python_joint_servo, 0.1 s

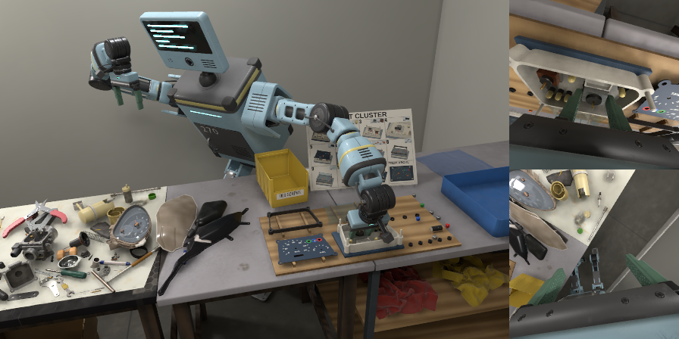R joints 149 40 -71 108 -57 115 -100, 393 -179 376, 0 0 -100, 0 -100 0, 110. L joints -20 115 -14 49 -27 86 -6, 292 715 46, -34 -32 -88, 71 -71 -1, 44. Torso joints 326. Base. Camera 1243 1065 792, -70 -55 -46, -59 81 -7
right.servo_j([2.601, 0.691, -1.247, 1.887, -0.990, 2.003, -1.754])
right.gripper.move(0.110)
left.servo_j([-0.354, 2.004, -0.249, 0.857, -0.470, 1.509, -0.100])
left.gripper.move(0.044)
torso.move(0.326)
base.move(0.000, 0.000, 0.000)

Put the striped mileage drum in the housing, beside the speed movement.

left.servo_j([-0.316, 2.008, -0.273, 0.864, -0.477, 1.520, -0.097])
